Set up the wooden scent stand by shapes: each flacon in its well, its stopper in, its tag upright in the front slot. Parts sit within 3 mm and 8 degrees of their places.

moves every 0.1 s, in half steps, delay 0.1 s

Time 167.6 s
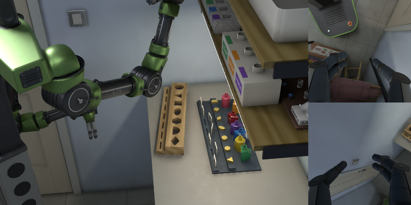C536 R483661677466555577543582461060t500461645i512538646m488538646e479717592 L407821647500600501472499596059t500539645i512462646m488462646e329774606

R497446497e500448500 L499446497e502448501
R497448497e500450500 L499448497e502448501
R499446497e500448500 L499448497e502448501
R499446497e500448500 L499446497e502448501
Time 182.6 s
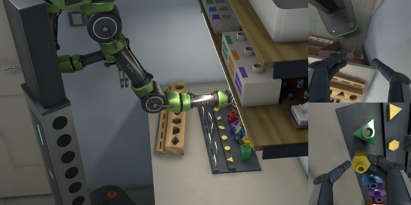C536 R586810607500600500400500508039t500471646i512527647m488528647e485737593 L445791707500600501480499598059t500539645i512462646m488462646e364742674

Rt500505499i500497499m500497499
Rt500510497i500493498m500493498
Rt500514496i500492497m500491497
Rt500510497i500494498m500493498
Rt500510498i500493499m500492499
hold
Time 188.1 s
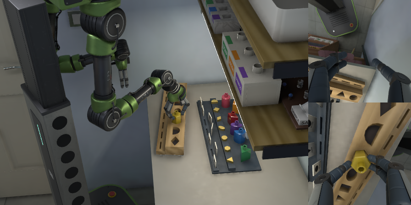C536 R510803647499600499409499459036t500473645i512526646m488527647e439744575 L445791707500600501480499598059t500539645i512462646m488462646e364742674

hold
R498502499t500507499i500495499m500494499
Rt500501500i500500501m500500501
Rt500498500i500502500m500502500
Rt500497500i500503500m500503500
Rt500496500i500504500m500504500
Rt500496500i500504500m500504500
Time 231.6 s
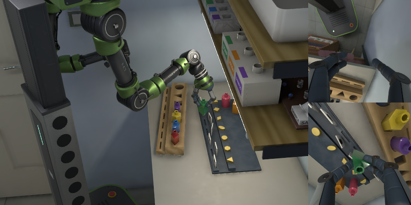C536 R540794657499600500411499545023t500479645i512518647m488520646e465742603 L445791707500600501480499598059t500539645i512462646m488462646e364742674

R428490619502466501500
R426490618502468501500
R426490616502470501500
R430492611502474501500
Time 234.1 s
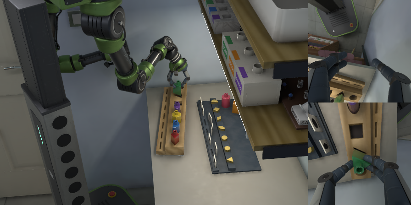C536 R514797701498600501400498508023t500479645i512518647m488520646e464736623 L445791707500600501480499598059t500539645i512462646m488462646e364742674

R501510498
R501512498
R499512497
R499512497
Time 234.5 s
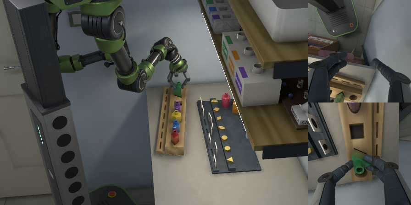C536 R515799701498600499400499508023t500479645i512518647m488520646e464736624 L445791707500600501480499598059t500539645i512462646m488462646e364742674

R499512497
R499512497
R499512497
R501512498
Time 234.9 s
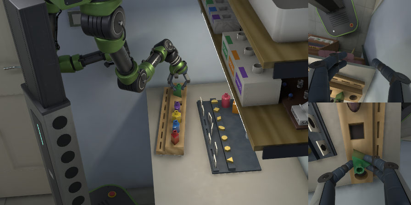C536 R514802701498600499400499509023t500479645i512518647m488520646e464736624 L445791707500600501480499598059t500539645i512462646m488462646e364742674

R501512498
R499510497
hold
hold
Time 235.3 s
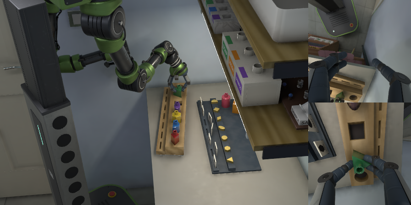C536 R515804701498600499400499509023t500479645i512518647m488520646e465736624 L445791707500600501480499598059t500539645i512462646m488462646e364742674

hold
Rt500507498i500494498m500494498
Rt500501500i500499500m500499500
Rt500499500i500502500m500502500
Rt500497500i500503500m500503500
Rt500496500i500504500m500504500
Rt500492500i500511500m500508500
Rt500488500i500518499m500515500
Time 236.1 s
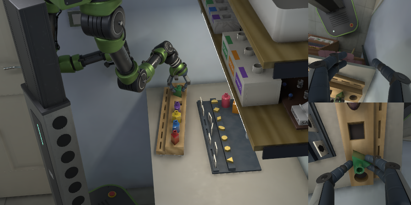C536 R514804701498600499400499509030t500475646i512521647m488524646e465736624 L445791707500600501480499598059t500539645i512462646m488462646e364742674

Ri500514499m500512500
Ri500507499m500506500
Ri500501500
Ri500499500m500499500
hold
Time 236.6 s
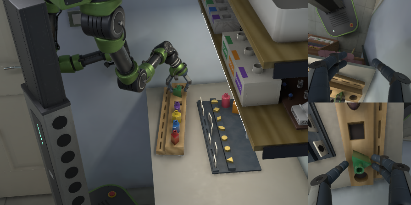C536 R514804701498600499400499509054t500464645i512535646m488535646e464736624 L445791707500600501480499598059t500539645i512462646m488462646e364742674

hold
R501496498
R501488498
R501472498
R503456497503500499500
R508444494
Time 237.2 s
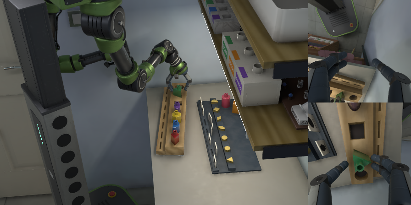C536 R515801701499600499400499508054t500464645i512535646m488535647e464736624 L445791707500600501480499598059t500539645i512462646m488462646e364742674

R531444490507500498500
R564454482511500500500
R596468475518500498500
R619480470522498497500
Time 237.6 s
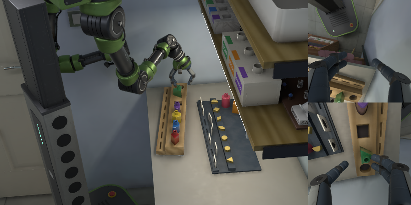C536 R521793699499600504400499508054t500464645i512535646m488535646e465736622 L445791707500600500480500598059t500539645i512462646m488462646e364742674

R630488468527498497500
R634494465529498496500
R636496466529498496500
R634496465529498496500
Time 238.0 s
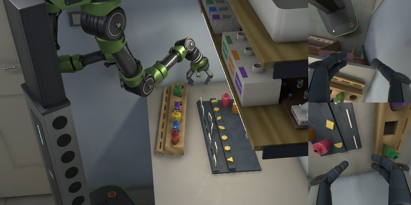C536 R543791695500598519400499507054t500464645i512535646m488535647e472737618 L445791707500600500480499598059t500539645i512462646m488462646e364742674

R630500468529500496500
R622510469527500495500
R605522474523500495500
R580536478516500497500
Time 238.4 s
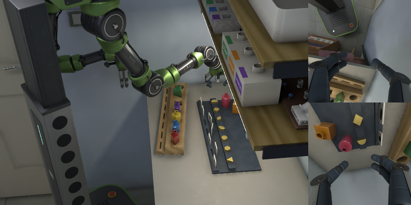C536 R565792690502594534400499506054t500464645i512535646m488535647e481735615 L445791707500600501480499598059t500539645i512462646m488462646e364742674

R552540485511500498500
R526538492
R508526496
hold
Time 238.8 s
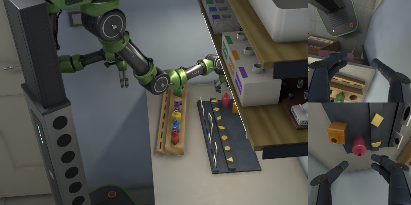C536 R574799688502591540400500506054t500464645i512535646m488535647e487732615 L445791707500600501480499598059t500539645i512462646m488462646e364742674

hold
R498500499
hold
hold
hold
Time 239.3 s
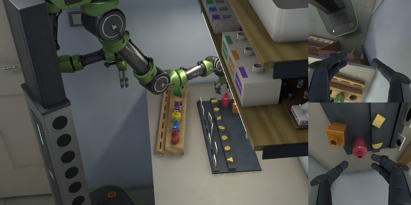C536 R574800688503591540400500506054t500464645i512535646m488535647e487732615 L445791707500600501480499598059t500539645i512462646m488462646e364742674

hold
hold
R498498499
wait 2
R498514499
R496530499502502501500
R496546499
R496552499
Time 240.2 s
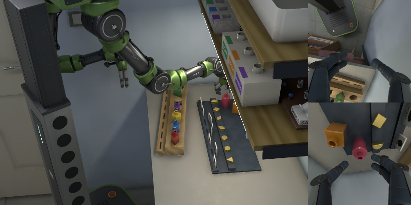C536 R574802688502591541400500506054t500464645i512535646m488535647e488731616 L445791707500600501480499598059t500539645i512462646m488462646e364742674

R498546499
R496536499
R496522499
hold
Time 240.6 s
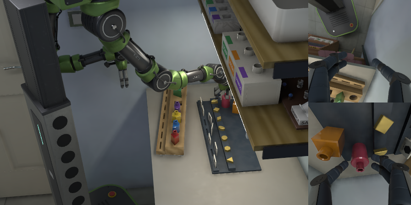C536 R573810688502591541400499507054t500464645i512535646m488535647e490730617 L445791707500600501480499598059t500539645i512462646m488462646e364742674

hold
hold
Rt500504500i500496500m500496500
Rt500505500i500495500m500495500
Rt500505500i500495500m500495500
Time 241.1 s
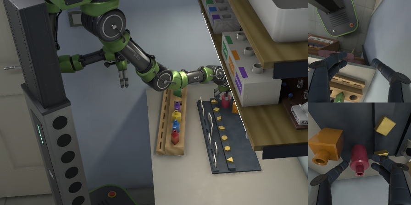C536 R573812688503591541400500507053t500465645i512535646m488534647e490729618 L445791707500600501480499598059t500539645i512462646m488462646e364742674

Rt500505500i500495500m500495500
Rt500505500i500495500m500495500
Rt500505500i500495500m500495500
Rt500499500i500495500m500495500
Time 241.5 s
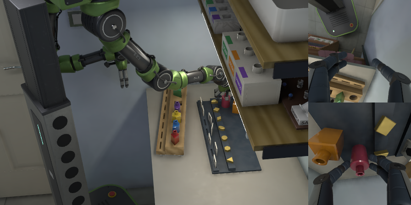C536 R573812688503591541400500507041t500471646i512529647m488528647e490729618 L445791707500600501480499598059t500539645i512462646m488462646e364742674

Rt500501500i500499500m500499500
Rt500507498i500496499m500496499
Rt500514496i500493498m500493498
Rt500516495i500490497m500490497
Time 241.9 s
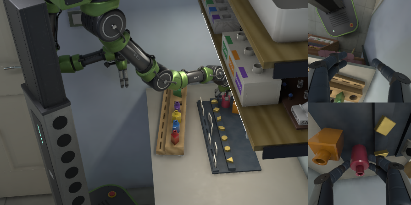C536 R573812688503591541400500507037t500472645i512527647m488526647e490729618 L445791707500600501480499598059t500539645i512462646m488462646e364742674

Ri500489497
Rm500489497
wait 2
R498482499
R496464501
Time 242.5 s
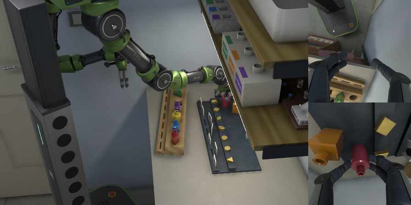C536 R573812688502591541400500507036t500474645i512527647m488526647e490729618 L445791707500600501480499598059t500539645i512462646m488462646e364742674

R480444508
R460434517
R431438533
R412448545
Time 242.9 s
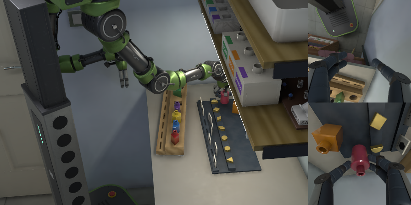C536 R571805689503591541400500507036t500474645i512527647m488526647e486732616 L445791707500600501480499598059t500539645i512462646m488462646e364742674

R393462555
R385472561499500502500
R378480562
R378482562
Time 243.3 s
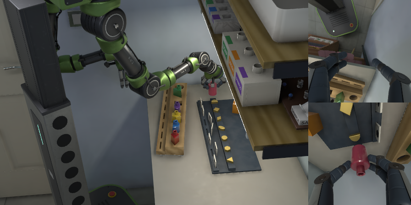C536 R555797698503591541400500507036t500474645i512527647m488526647e476736615 L445791707500600501480499598059t500539645i512462646m488462646e364742674

R377484564
R378484562499498502500
R383486560
R394492553
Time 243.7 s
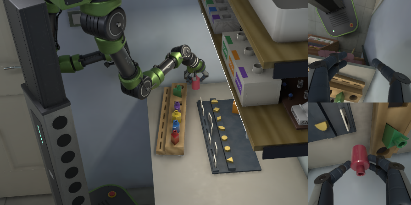C536 R534795709503591540400500507036t500474645i512527647m488526647e468738616 L445791707500600501480499598059t500539645i512462646m488462646e364742674

R412502543
R433510533
R458518521
R480520510
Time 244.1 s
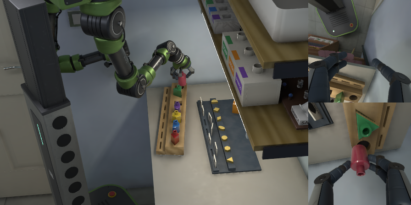C536 R519795717502592540400499507036t500474645i512527647m488526647e464738618 L445791707500600501480499598059t500539645i512462646m488462646e364742674

R491516501
R499508497501500503500
R499502497
hold
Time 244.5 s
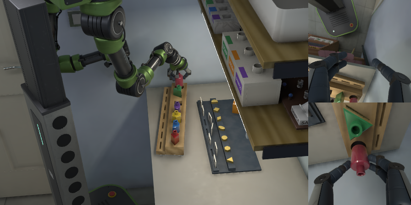C536 R516798719501592540400499507036t500474645i512527647m488526647e463738619 L445791707500600501480499598059t500539645i512462646m488462646e364742674

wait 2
R499498496
R502502494498502499500
R502506494
R501510496
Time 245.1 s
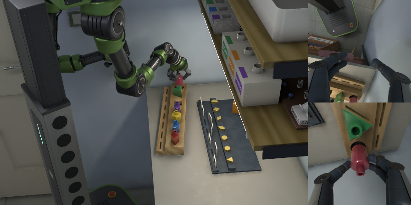C536 R516798719501592540400498507036t500474645i512527647m488526647e463738619 L445791707500600501480499598059t500539645i512462646m488462646e364742674

R499510497
R499512497
R499512497
R499512497
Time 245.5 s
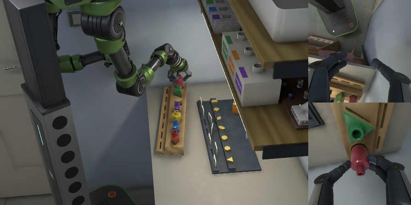C536 R516800718501592539400498508036t500474645i512527647m488526647e463738620 L445791707500600501480499598059t500539645i512462646m488462646e364742674

R500510500
R501510498
R501510498t500513497i500488497
R499512497
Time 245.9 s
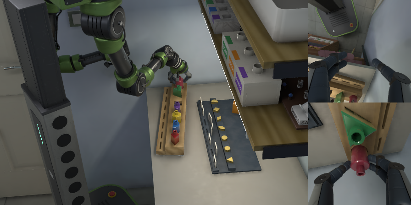C536 R516803718501592539400498508036t500474645i512527647m488526647e464738620 L445791707500600501480499598059t500539645i512462646m488462646e364742674

R499510497
hold
hold
hold
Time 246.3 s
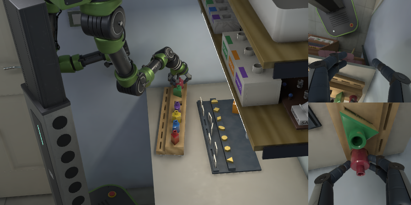C536 R516805718501592539400498507036t500474645i512527647m488526647e464737620 L445791707500600501480499598059t500539645i512462646m488462646e364742674

hold
hold
R499500497
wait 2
Rt500506499i500494499m500494499
Rt500499500i500499500m500499500
Rt500498500i500502500m500502500
Rt500498500i500503500m500503500
Rt500497500i500504500m500504500
Rt500496500i500504500m500505500
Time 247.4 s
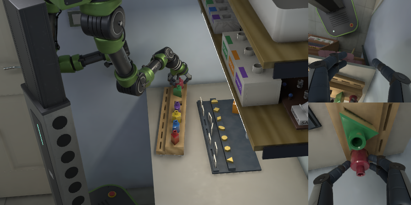C536 R516805718501592539400498508041t500471645i512529647m488528647e464738620 L445791707500600501480499598059t500539645i512462646m488462646e364742674

R499498497t500496500
Rm500502500
hold
hold
R499490497
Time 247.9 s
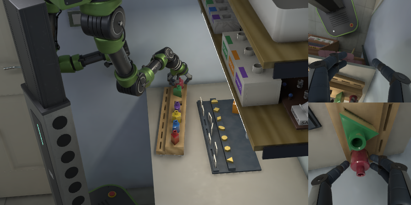C536 R516805718501592539400498508048t500467645i512532647m488532647e464738620 L445791707500600501480499598059t500539645i512462646m488462646e364742674

R499476497
R501460496
R506446494
R525446483500502500500
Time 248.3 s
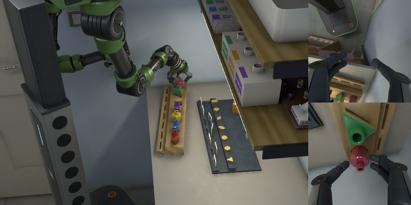C536 R517801718501592539400498508048t500467645i512532647m488532647e463738619 L445791707500600500480499598059t500539645i512462646m488462646e364742674

R550456467500504500500
R575472450501506498500
R595486436501508498500
R605494432501510498500
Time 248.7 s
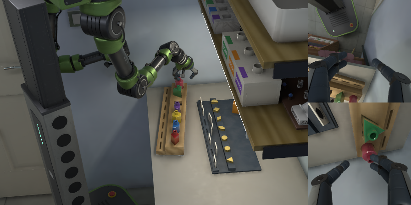C536 R525794713503592539401499510048t500467645i512532647m488532647e465738617 L445791707500600500480500598059t500539645i512462646m488462646e364742674

R611500427501512498500
R611502427501512498500
R611502427501512498500
R609502427501514498500
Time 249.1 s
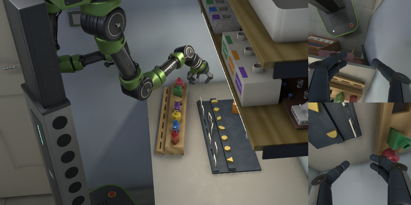C536 R544794701506592540401499516048t500467645i512532647m488532647e470738614 L445791707500600501480499598059t500539645i512462646m488462646e364742674

R610502429501514498500
R611504427501512498500
R610502429501512498500
R606504430501510498500
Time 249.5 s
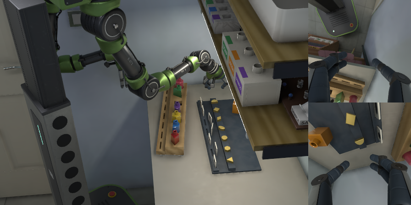C536 R563795689509591540403499523048t500467645i512532647m488532647e477737613 L445791707500600501480499598059t500539645i512462646m488462646e364742674

R600506434499510497500
R587510442499508497500
R571514451501506498500
R551518465501504498500
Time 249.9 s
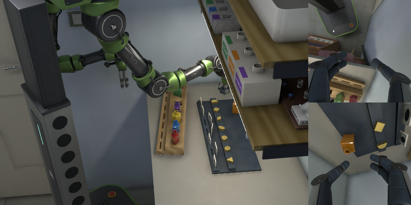C536 R580796679511591539404500528048t500467645i512532647m488532647e485733613 L445791707500600501480499598059t500539645i512462646m488462646e364742674

R529520479
R512516490
R503510497
R500502500500502500500
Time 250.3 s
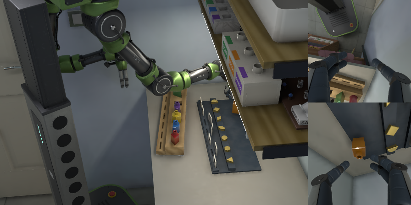C536 R585800675512591539404500530048t500467645i512532647m488532647e490731613 L445791707500600501480499598059t500539645i512462646m488462646e364742674

hold
hold
hold
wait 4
R496512501
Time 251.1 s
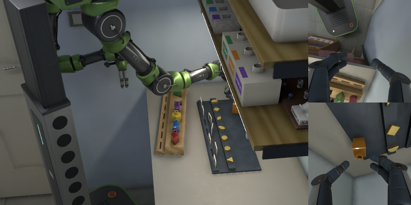C536 R585800675512591539405500530048t500467645i512532647m488532647e490731613 L445791707500600501480499598059t500539645i512462646m488462646e364742674

R496530501500498500500
R496546501
R498552499
R498546499
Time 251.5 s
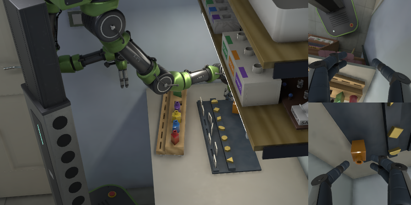C536 R585805675512591539404500530048t500467645i512532647m488532647e491730614 L445791707500600501480499598059t500539645i512462646m488462646e364742674

R498534499
R498518499
hold
hold
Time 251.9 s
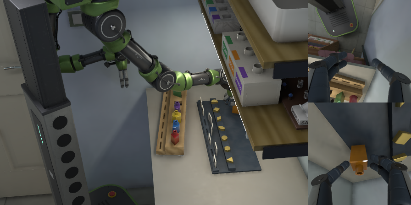C536 R585811675512591539404500529048t500467645i512532647m488532647e494728615 L445791707500600501480499598059t500539645i512462646m488462646e364742674

hold
Rt500504500i500496500m500496500
Ri500495500m500495500
Rt500504500i500495500m500495500
Rt500505500i500495500m500495500
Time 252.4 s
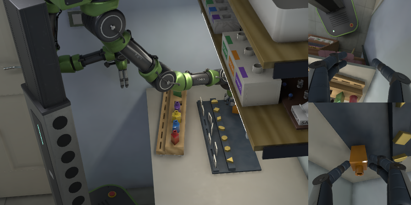C536 R585811675512591539404500530042t500470645i512529647m488529647e494728615 L445791707500600501480499598059t500539645i512462646m488462646e364742674

Ri500495500m500495500
Rt500504500i500495500m500495500
Rt500499500i500495500m500495500
Rt500503499i500498499m500498499
Rt500509498i500494498m500494498
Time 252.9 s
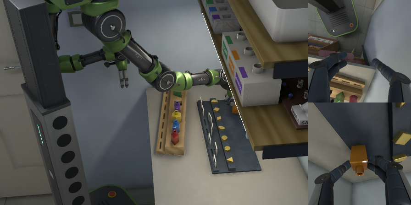C536 R585811675512591539404500530035t500473645i512525647m488524647e494728615 L445791707500600501480499598059t500539645i512462646m488462646e364742674

Rt500515496i500492497m500491497
R498498499t500515495i500490497m500490497
Ri500489497m500489497
Rt500514496
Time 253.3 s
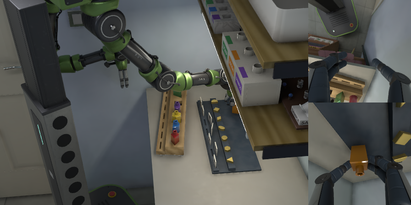C536 R585812675512591539404500530032t500475645i512524646m488524647e494728615 L445791707500600501480499598059t500539645i512462646m488462646e364742674

Rt500513496
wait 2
R498484499
R494466500500498500500
R478446501500496500500
R457436502500494500500
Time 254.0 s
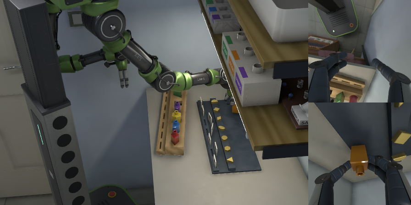C536 R585810675512591539404500529032t500475645i512524646m488524647e493729615 L445791707500600501480499598059t500539645i512462646m488462646e364742674

R428438504500494500500
R404448508500492500500
R386462510499490502500
R374474512499488502500
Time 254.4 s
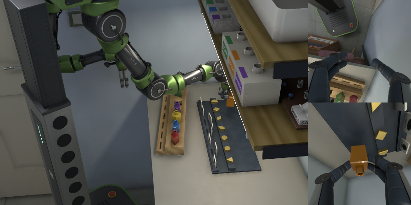C536 R575800676511591539403500526032t500475645i512524646m488524647e482736610 L445791707500600501480499598059t500539645i512462646m488462646e364742674

R370482513499488502500
R368486512502488501500
R368486512502486501500
R369486510501486503500
